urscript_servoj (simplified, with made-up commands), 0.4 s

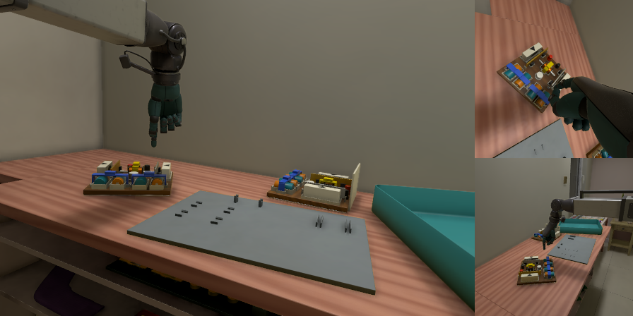R joints 22 87 189 10 -74 -44, 697 -229 145, -33 -14 -93, 88 31 -35, 0, tips 33 78 94, 29 110 116, 5 29 74, -8 26 69, -19 29 64. Torso joints 703. Base. Camera -6 -466 244, 98 7 -18, 8 -99 6
servoj([0.3824, 1.5249, 0.189, 0.1748, -1.2996, -0.7637])
rq_move(255)
set_thumb([0.033, 0.078, 0.094])
set_index([0.029, 0.110, 0.116])
set_middle([0.005, 0.029, 0.074])
set_ring([-0.008, 0.026, 0.069])
set_little([-0.019, 0.029, 0.064])
set_torso([0.703])
set_base([0.000, 0.000, 0.0000])

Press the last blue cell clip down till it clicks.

servoj([0.4659, 1.5266, 0.202, 0.1884, -1.3158, -0.8486])
set_thumb([0.033, 0.079, 0.095])
set_index([0.028, 0.111, 0.115])
set_ring([-0.009, 0.026, 0.069])
set_little([-0.018, 0.029, 0.064])
set_base([0.000, 0.000, 0.0001])
